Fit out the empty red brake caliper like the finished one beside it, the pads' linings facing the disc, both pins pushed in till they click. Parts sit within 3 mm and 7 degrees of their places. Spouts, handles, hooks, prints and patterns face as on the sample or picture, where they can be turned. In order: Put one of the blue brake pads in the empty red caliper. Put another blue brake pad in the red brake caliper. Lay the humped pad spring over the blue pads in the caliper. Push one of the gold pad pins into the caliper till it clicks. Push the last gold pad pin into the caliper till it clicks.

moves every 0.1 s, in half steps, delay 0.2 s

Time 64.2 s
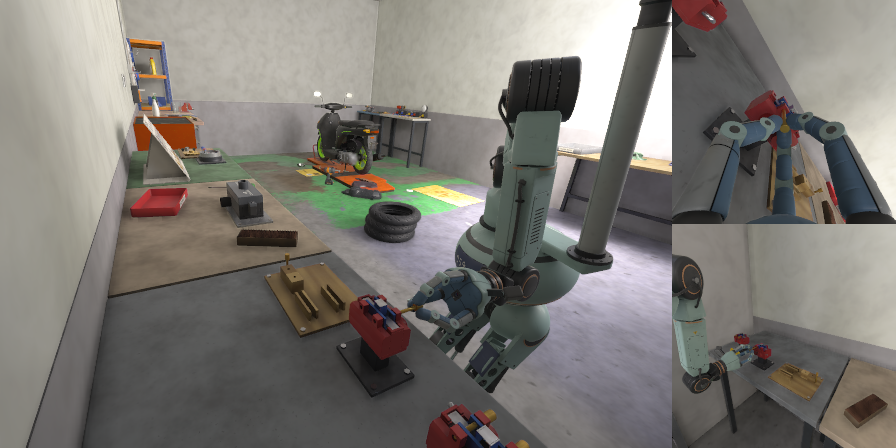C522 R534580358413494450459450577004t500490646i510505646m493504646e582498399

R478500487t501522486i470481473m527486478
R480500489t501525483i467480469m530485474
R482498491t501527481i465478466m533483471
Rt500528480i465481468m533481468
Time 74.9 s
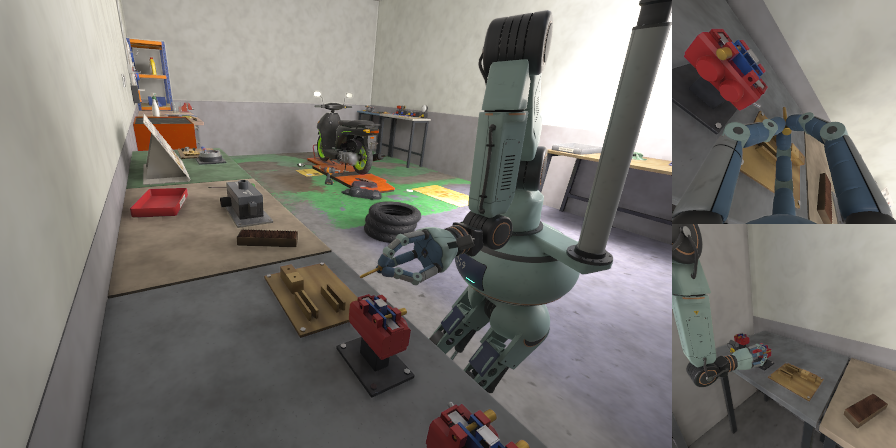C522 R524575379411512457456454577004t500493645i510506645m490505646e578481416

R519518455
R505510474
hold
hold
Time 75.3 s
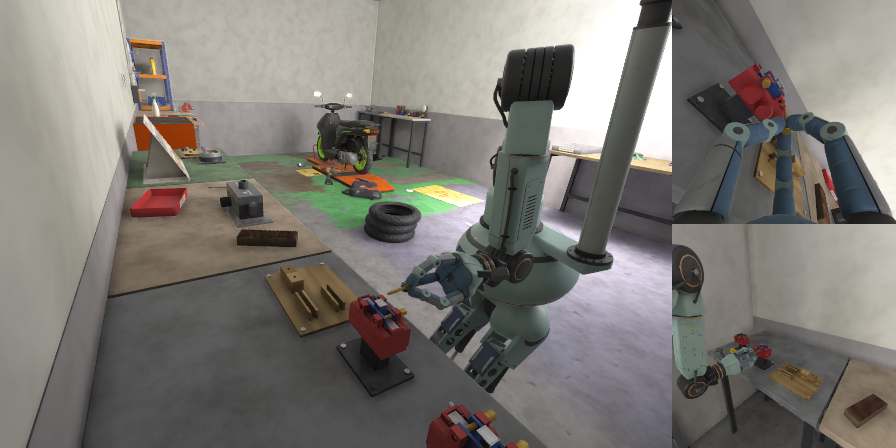C522 R534579369411499454461450577004t500493645i510506645m490506646e581494402

hold
R496500498498500502500
R494502494
R494502494498500504500
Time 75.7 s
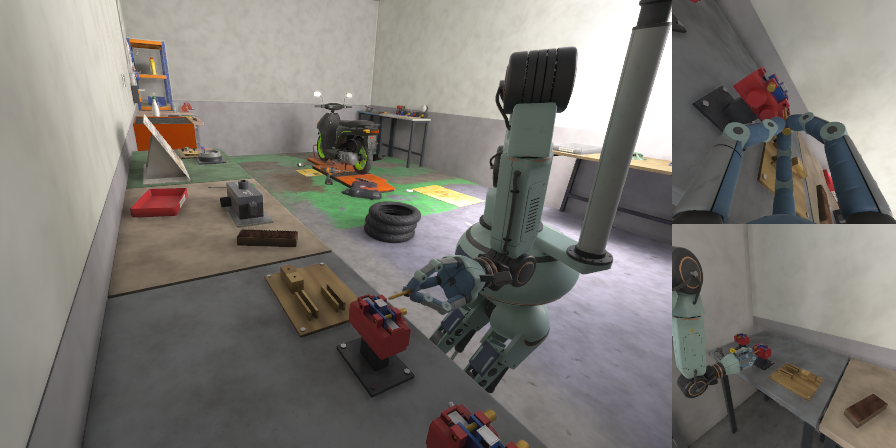C522 R534580368411499454461450577004t500493645i510506645m490506646e582494402

R496502496
Rt500524483i465482468
R498500498
hold
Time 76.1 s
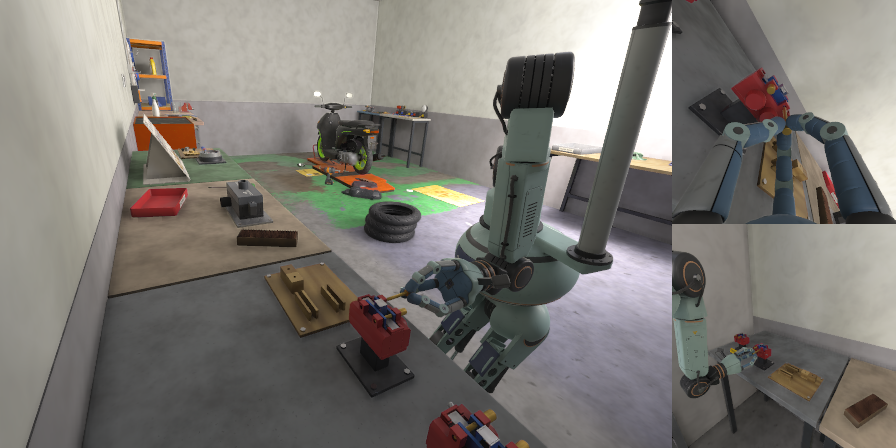C522 R532580367411496454462450578004t500493645i510506645m490506646e581496401

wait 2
R500498498
R498498496498500500500
R496500496
R492500496
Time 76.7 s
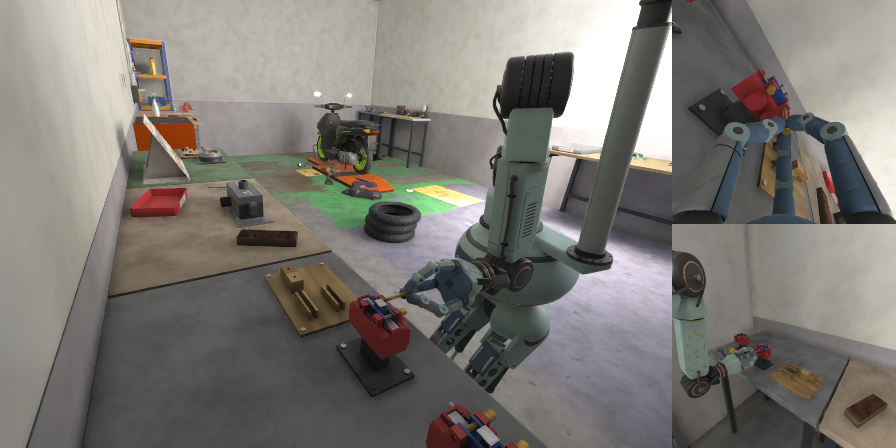C522 R532580367411496454462450578004t500493645i510506645m490506646e580496401

R488500492
R480500489
R472500485
R463500481t500526481i467480470m534480469
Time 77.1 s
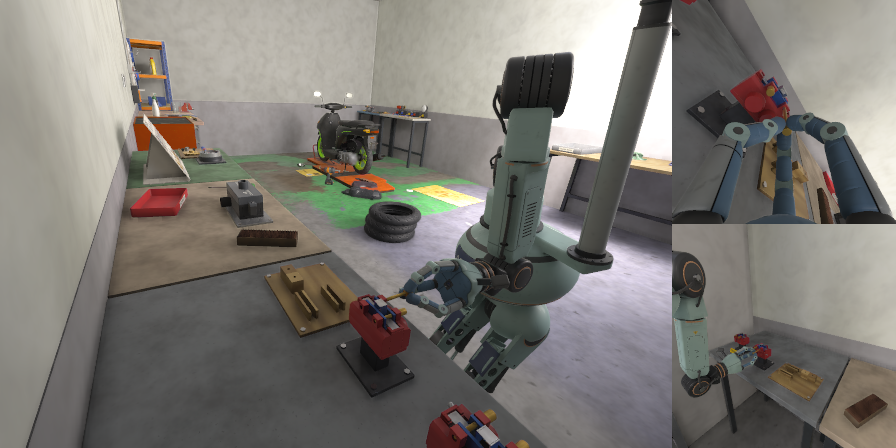C522 R532580366411496454462450578003t500493645i510506645m490506646e580496401

R455500475
R469502485t500519486i472480473m532484471
R488498492
R496498498t500495505i502497503m502502502
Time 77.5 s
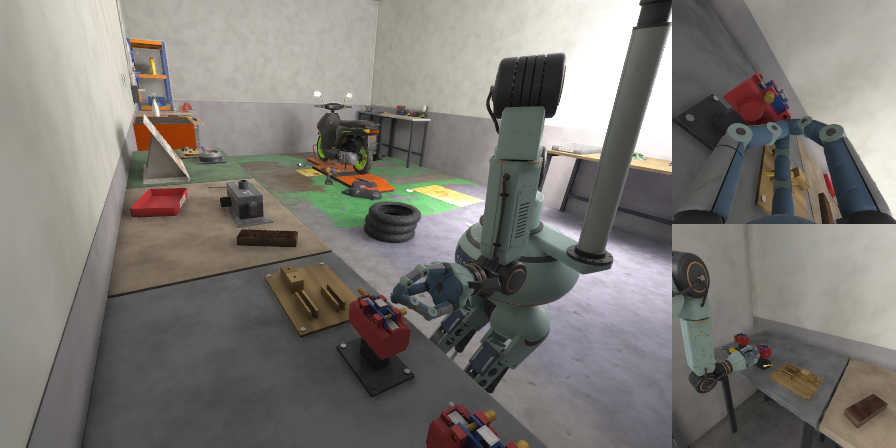C522 R526580363411496454462451578000t500499641i505507643m492502644e578497402

hold
Rt500497504i500497502m504501501
Rt500500502i496496500m506499500
Rt500500499i495497497m506498497
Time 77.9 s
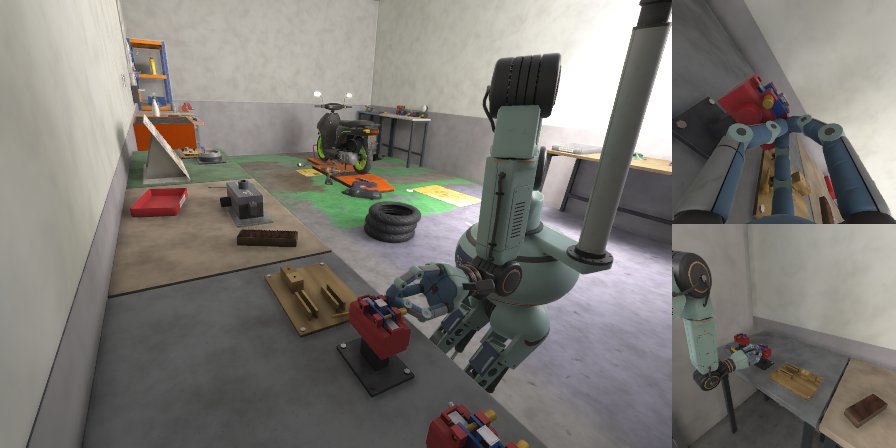C522 R524580362411496454462451578000t500496645i508506647m490503647e577497403

Rt500503499i493496496m508497496
Ri493496496m508497496
hold
hold
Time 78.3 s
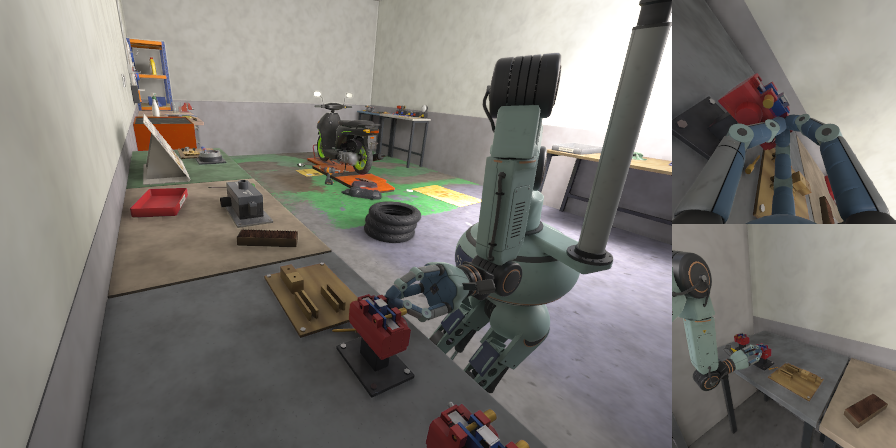C522 R524580362411496454462451578000t500495646i508505647m491503648e577497403

Rm508497496
hold
Rt500500499i496497497m505499497
Rt500493500i502501498m500502498
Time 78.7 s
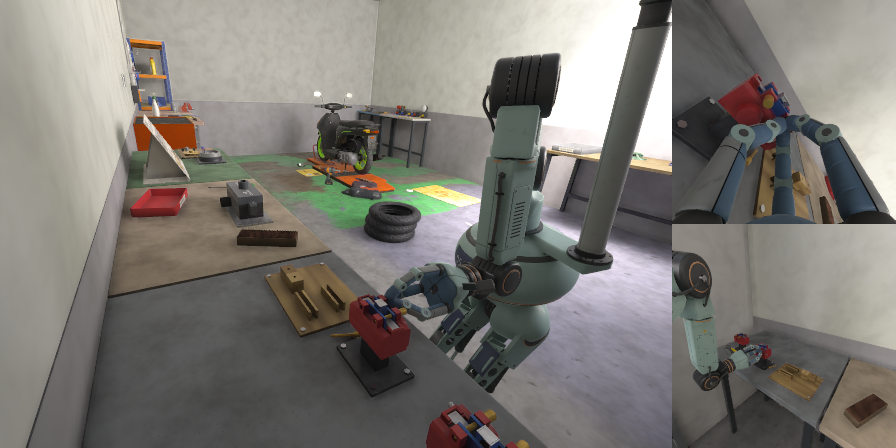C522 R524580362411496454462451578000t500496646i507505648m491504648e577497403

Rt500489500i506503499m495505499
Rt500489501i507504500m495505500
Rm495503500
Ri503501500
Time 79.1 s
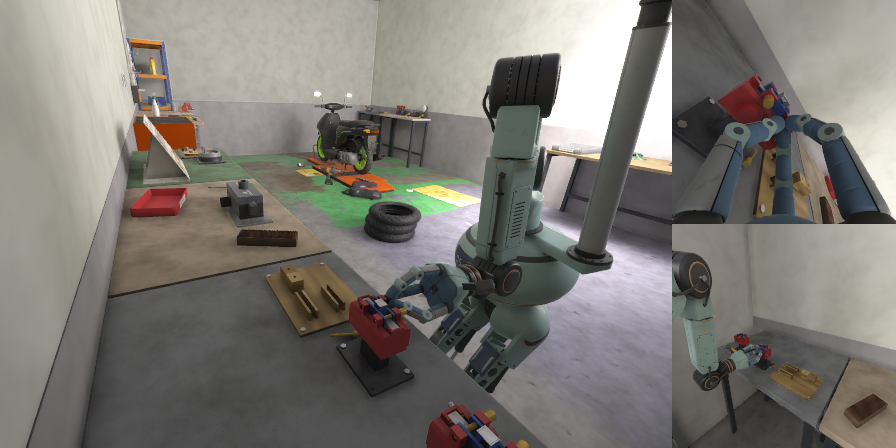C522 R524580362411496454462451578005t500490646i509506646m491505646e577497403

Ri500499500
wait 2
Rt500498501
R504500504
R510500510502498498500
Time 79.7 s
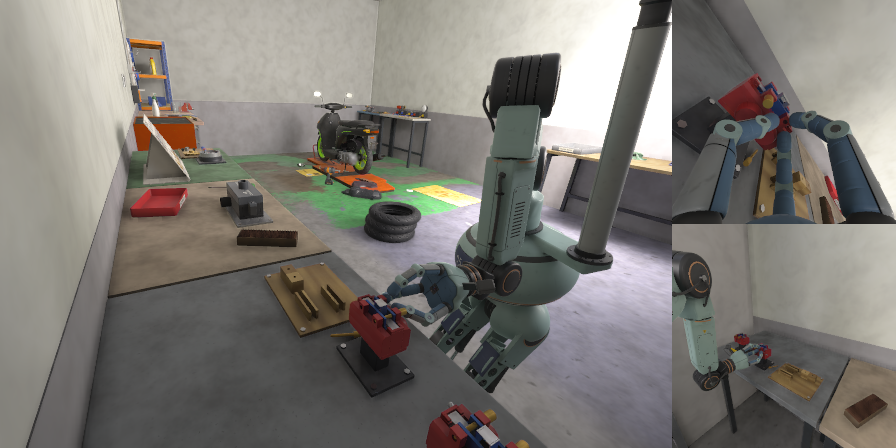C522 R524580362411496454462451578015t500485646i514508647m486508646e577497403

R514498514502498496500
R517498515502498496500t500501500
R512498510502498498500
hold
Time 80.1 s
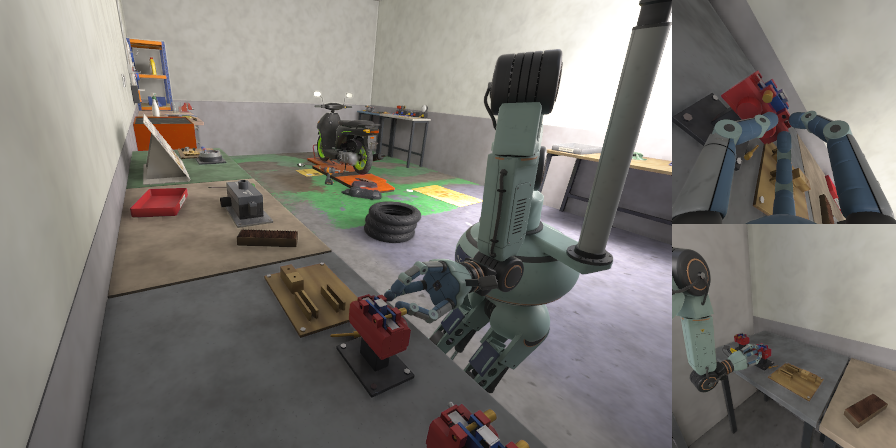C522 R526580364412498453461450577016t500483647i514508647m486508646e577495404

R500500500
hold
Rt500504500i497498500m503498500
Rt500506500i495498500m504497500
Rt500506500i495498500
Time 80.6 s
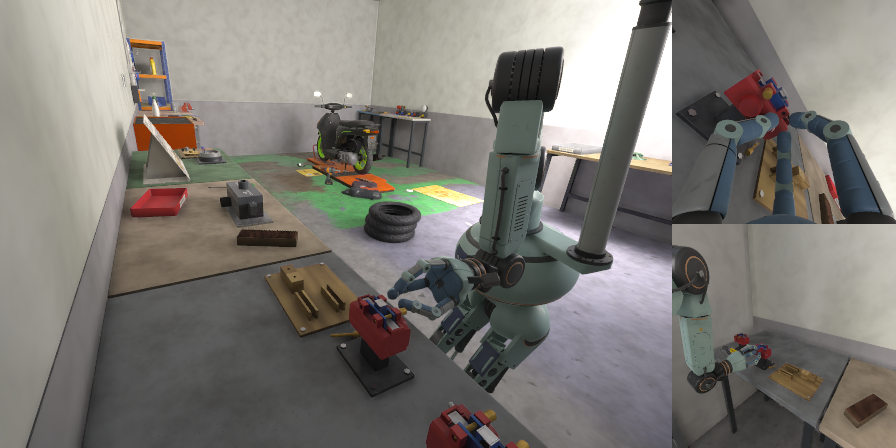C522 R527579365412499453459450577016t500484647i514508647m486508646e578494404

Rt500506500i495497500m504497500
Rt500506500i495497500m504498500
Ri495497500m505498500
Rm505498500
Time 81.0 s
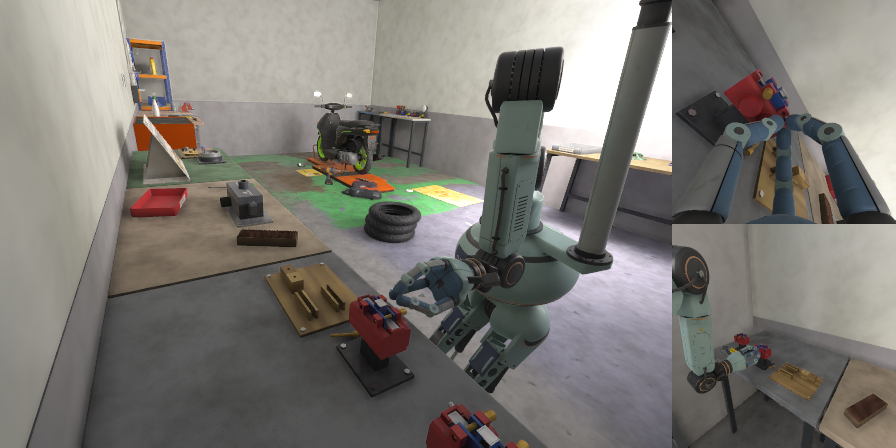C522 R527579365412499453459450577003t500492647i508505647m490505647e578494404

Rt500503498i497498498m502499499
Rt500506497i493495496m505497497
R494500498
R486500494m505497497
R482500491m505497497
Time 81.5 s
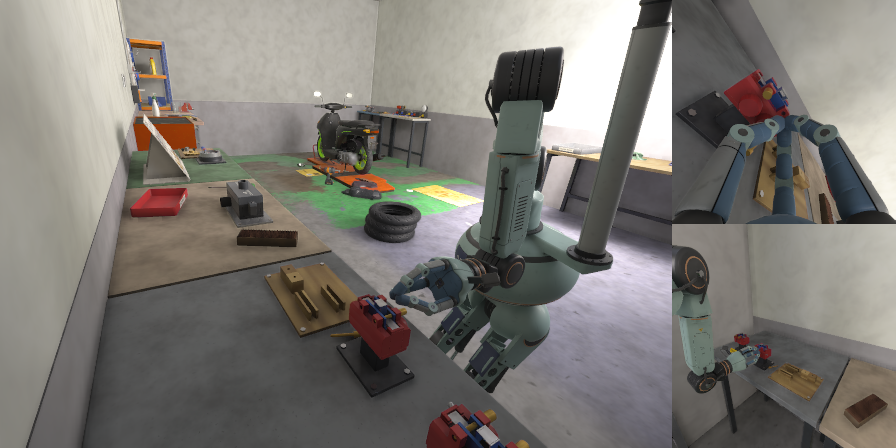C522 R527579365412499453459450577000t500494647i507504648m493505647e578494404

R482500491
R484502491
R484502491
R488500494i494496496
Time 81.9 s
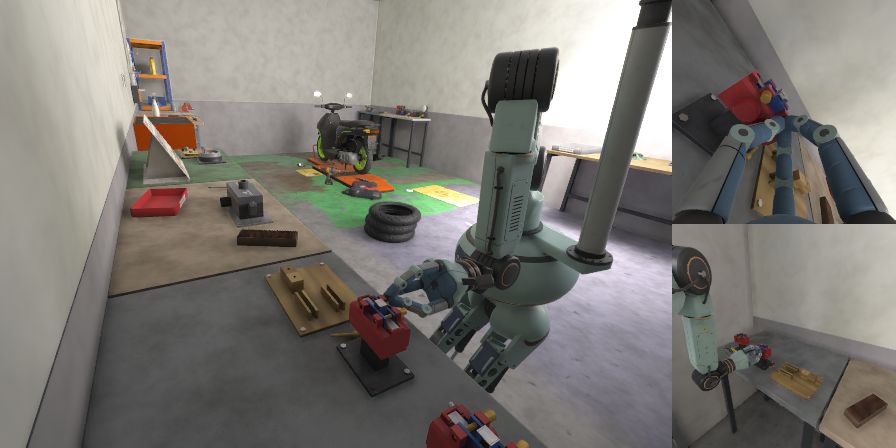C522 R524579364412499453460450577000t500494647i506504648m493504647e576494405

Rt500514493i483490489m516491490
Rt500524484i471482475m528483477
Rt500531476i463478462m536479464
R492500496i464478463m535479465
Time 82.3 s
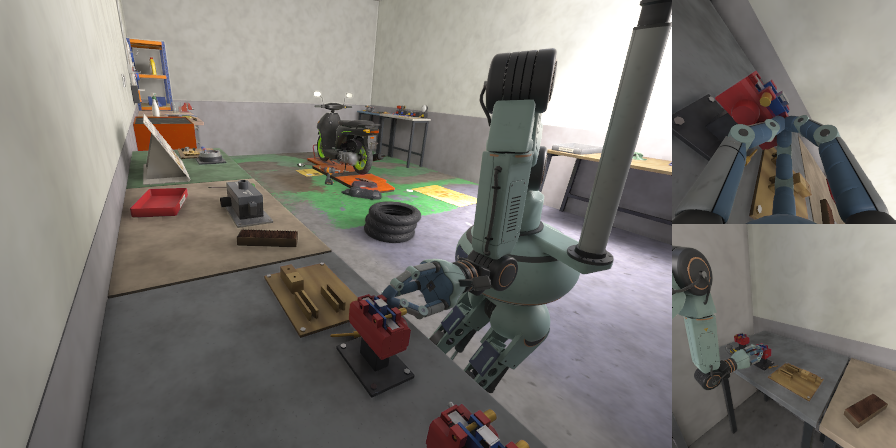C522 R523580363412499452459450576000t500494647i506504647m493504647e576495405

R506500504t500522483i472482473m527484474
R524498513502500498500t500499495i495495492m505496492
R539490519506500490500t500481500i517508499m484508500
R545480519511500480500t500477501i521511501m480512502
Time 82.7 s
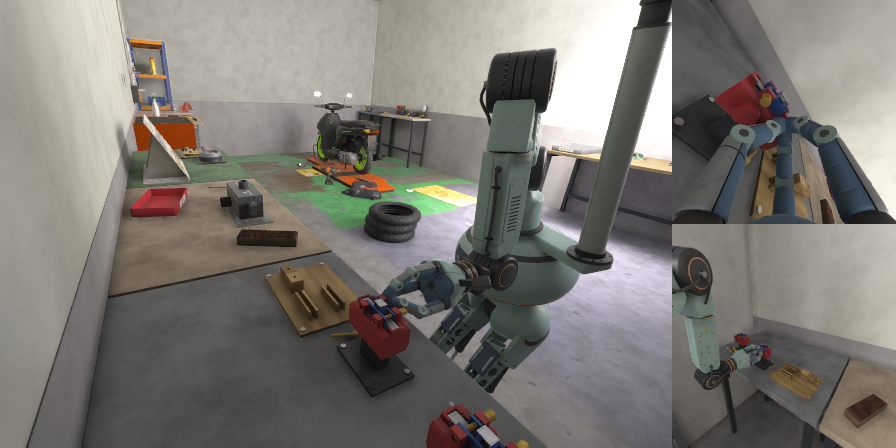C522 R523580363412499452459450577000t500496646i505504647m494504646e576495405

R539472515515500471500t500480502
R530468511517500467500t500489501
R524464507517500467500
R524460503517500467500
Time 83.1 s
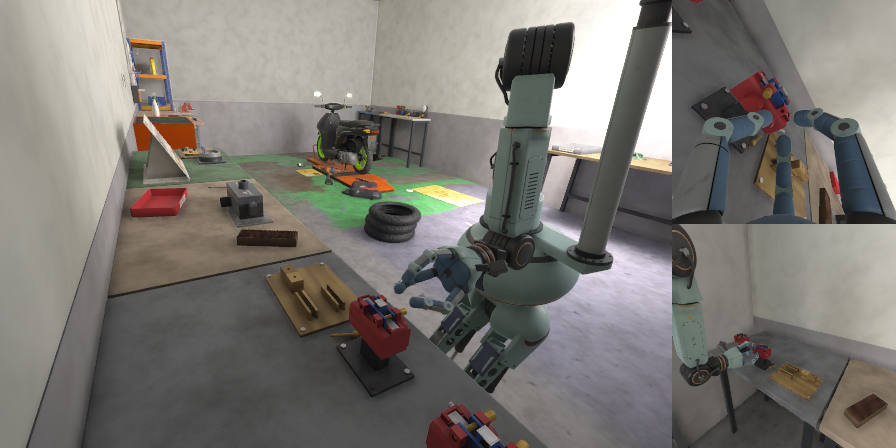C522 R532576366413514453452450573035t500474646i522512646m478513646e584482411

R518472501511500478500i501501500
R508488500
R500500498502500498500
R498500498
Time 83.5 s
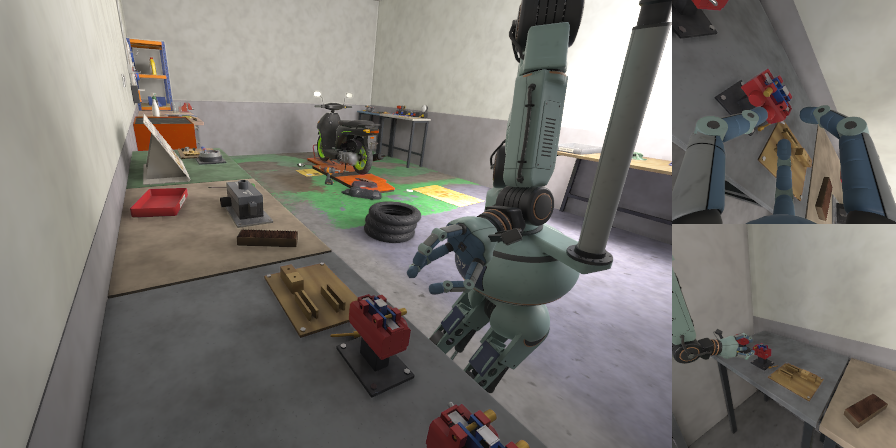C522 R537569368419537455442454567044t500470647i526515647m474515647e593466427

hold
hold
hold
R484496505489504482500t500510500i491495500m509495500
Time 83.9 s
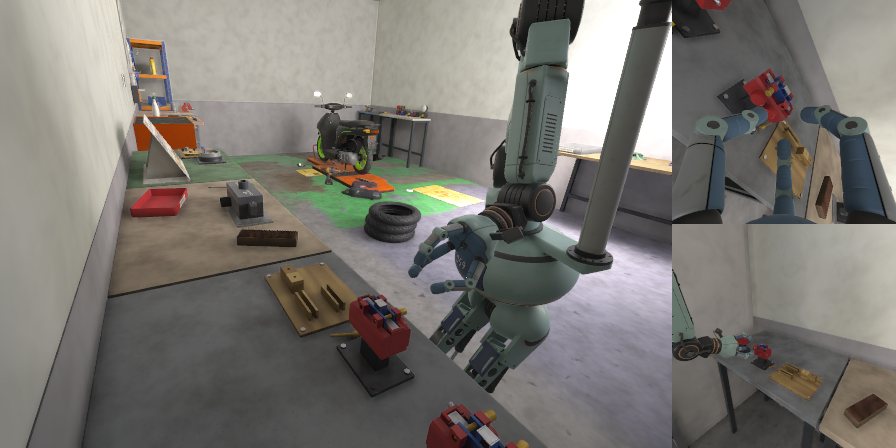C522 R537569368419538456442454567044t500470647i526515647m474515647e594465428

R468492509479508463500t500512500i489494500m511493500
R460490511476508453500t500513500i489494500m511493500
R462492509476508453500t500504499i495497498m505497498
R462492509478510453500t500514494i483490491m517490491
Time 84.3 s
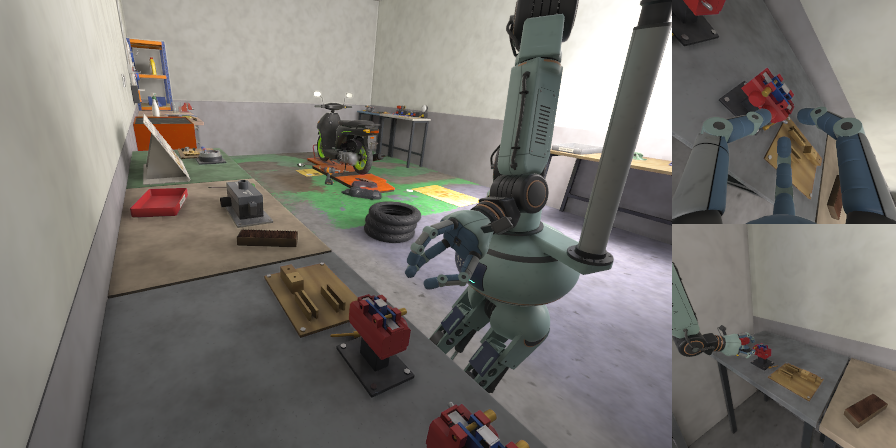C522 R533569368423545455438468572030t500477647i521512647m480512647e593463434

R462492509482512453500t500505498i494496497m507496497
R462490509486512450500t500514494i483490491m517490490
R460492509490514450500t500496503i505503504m495503504
R456496511494516450500t500504498i494497497m506497497
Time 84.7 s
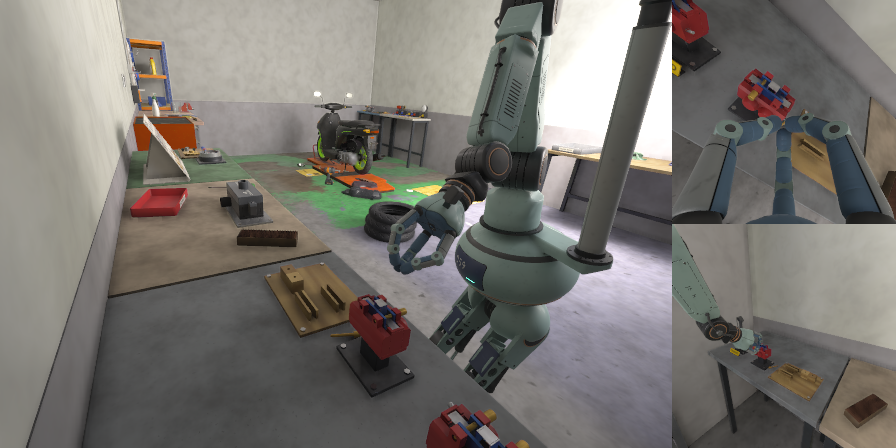C522 R525568370439563451439502579001t500490643i507504642m493504642e592459445

R456498509498516450500t500494503i506504504m494504504
R456500505504516450500t500496502
R456504505510516452500i505503503
R454510503517518453500
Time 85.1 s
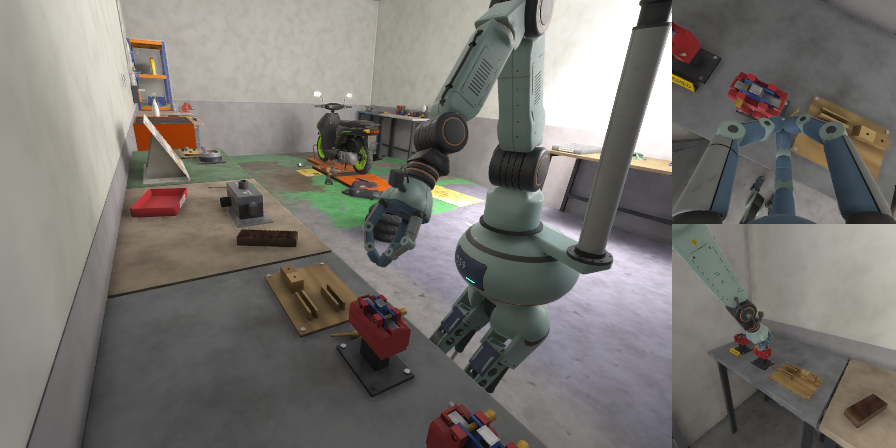C522 R517567372461579453454527584001t500490644i507504643m493503643e588460447

R454514499521520455500
R456520495527520461500
R460528493531520465500
R466542493531520471500
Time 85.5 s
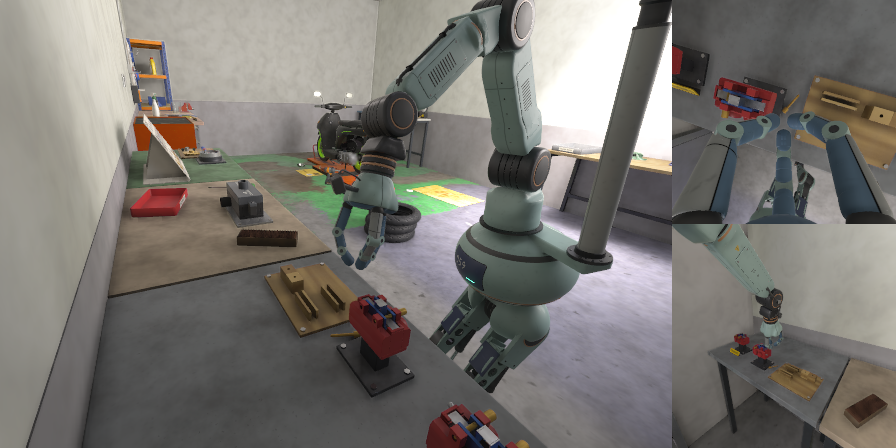C522 R507569373486593467476529593011t500486646i512506646m488506646e576468441

R472556491529518477500
R484572491518512487500
R494584492
R502570494
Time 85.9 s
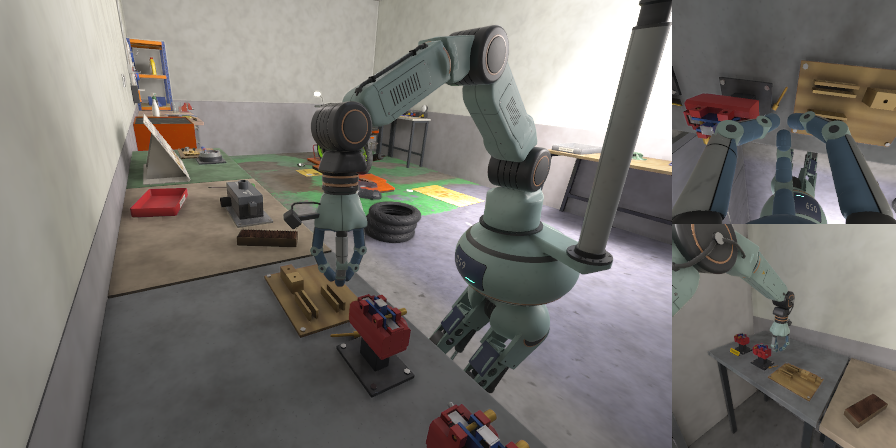C522 R500578372505599490495510599012t500486646i512506646m488507646e561486429

R504550496
R502526498
hold
R500500500
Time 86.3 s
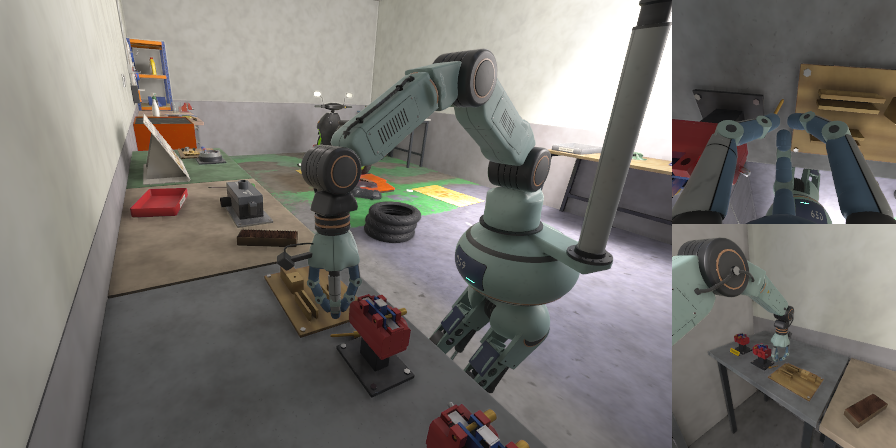C522 R500593371507599492498508600012t500486646i512506646m488507646e557494425

hold
R500502498500498500500
R504514496500492500500
R508526494498486500500
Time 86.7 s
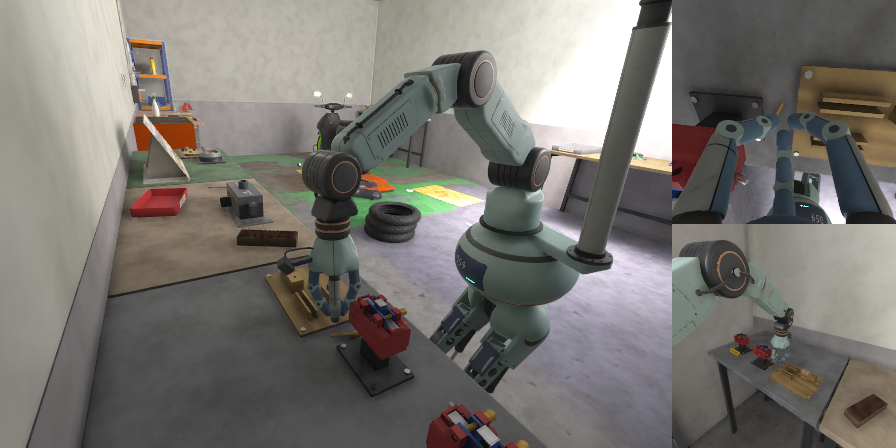C522 R500594371507599492497508600012t500486646i512506646m488507646e557494425

R508532494498488500500
R504532494498494500500
R502526496
R502518498
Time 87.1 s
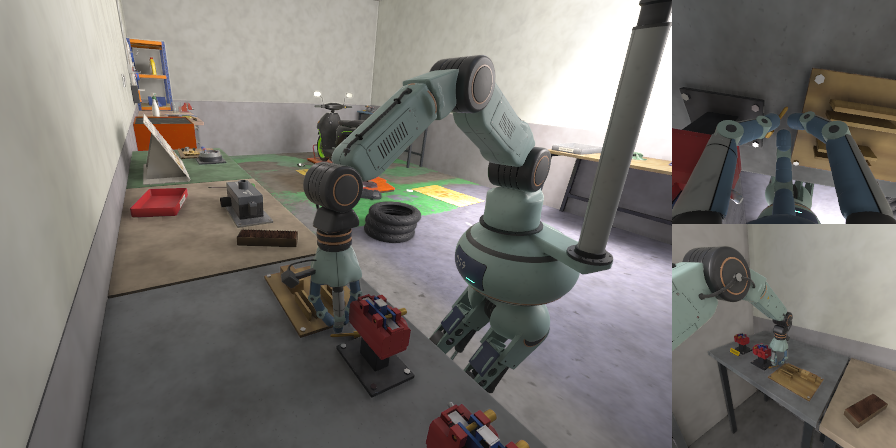C522 R501600370507599492490509599012t500486646i512506646m488507646e556496424

R502510500
hold
hold
Rt500504500i496498500m504498500
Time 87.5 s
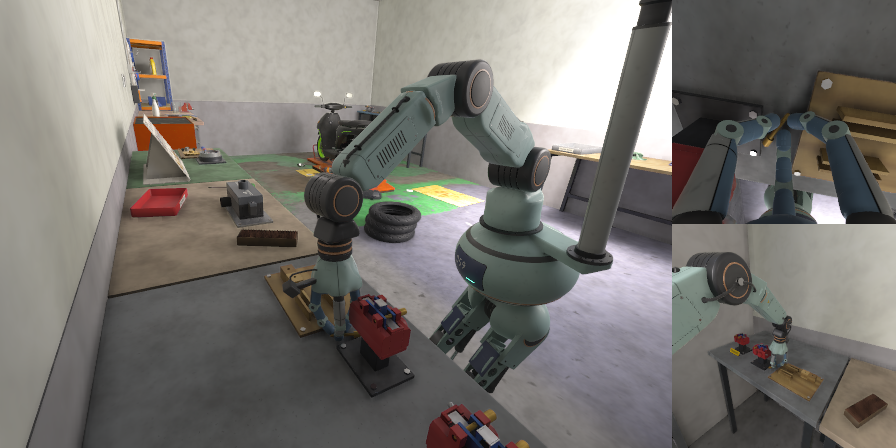C522 R501603369507599491489509599012t500486646i512506646m488507646e555498423

hold
Rt500505500m505498500
Rt500504500i496498500m505498500
Rt500504500i496498500m505497500
Rt500499500
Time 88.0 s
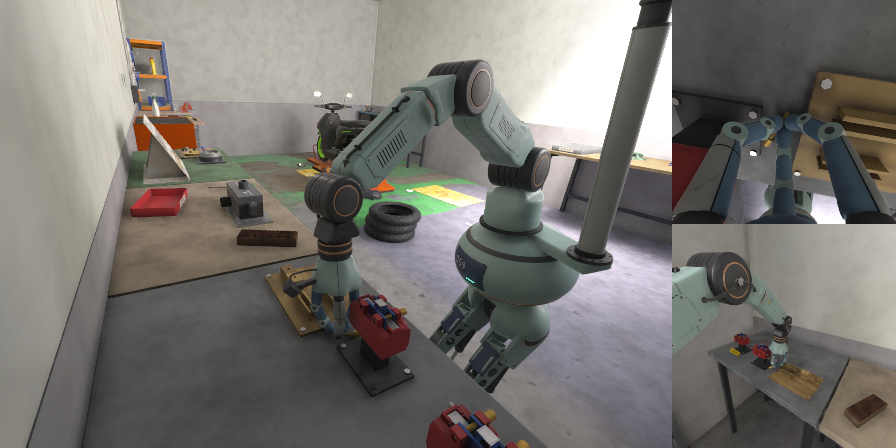C522 R501603369507599491489509599003t500490646i509505646m492505647e555498423

Rt500502499i498499498m503498498
Rt500505497i494496496m507496495
Rt500507497i493496495m507496495
R498500498500498500500m507496495
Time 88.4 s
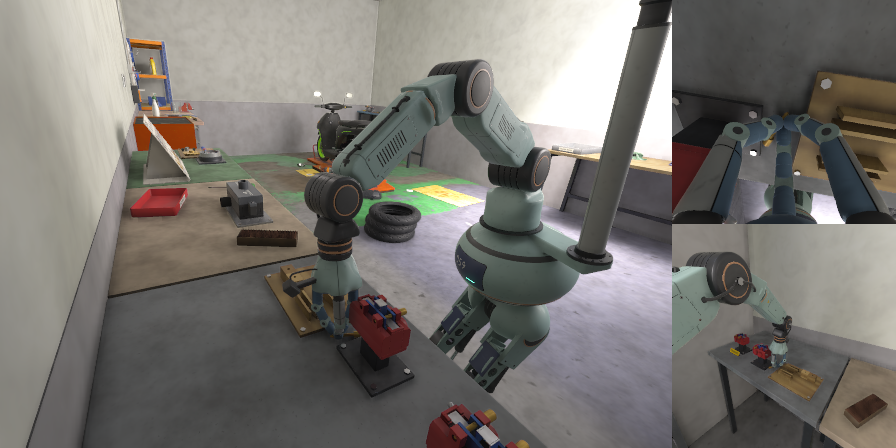C522 R501603369507599491489509599001t500490647i507504647m494503648e555498423

R494500498i492496495m508495495
R492500496500498500500t500506497i491495495m509494494
R488500494502496500500t500507496i490494494m510494493
R484500493502494502500t500508496i489494494m511493493
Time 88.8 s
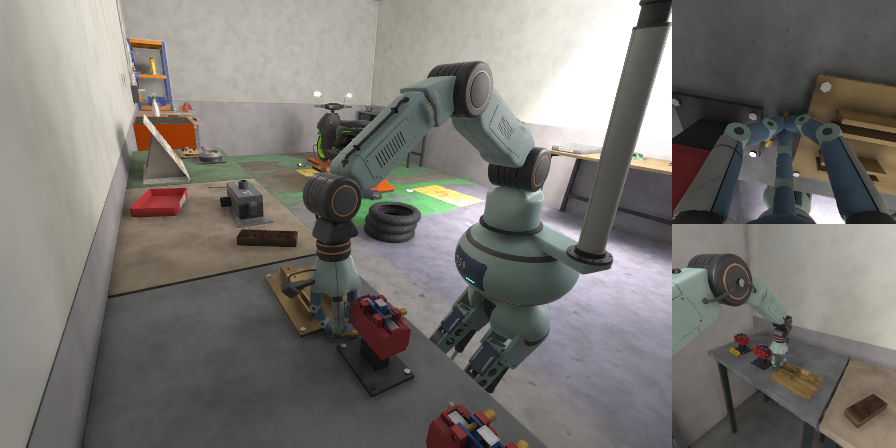C522 R500603369507599491488509599000t500492646i507504646m494504647e555499423

R480502491500492502500
R478500487500490502500
R473500485500488502500
R473502483500488502500
